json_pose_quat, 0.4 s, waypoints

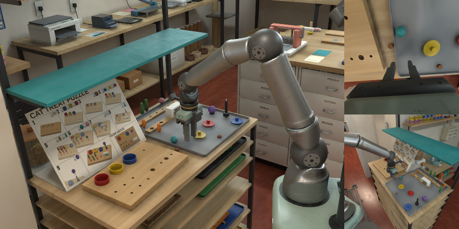R 460 -158 67, 0 0 -100, -42 -91 0, 34. Base. Camera 192 1165 832, 22 -87 -44, -97 -22 -5
{"arm": {"position": [0.460, -0.158, 0.067], "rotation": [0.001, -0.977, 0.214, 0.001], "gripper": 0.034}, "base": [0.000, 0.000, 0.000]}

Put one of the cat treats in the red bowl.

{"arm": {"position": [0.378, -0.245, 0.048], "rotation": [-0.001, -0.977, 0.214, 0.002]}}
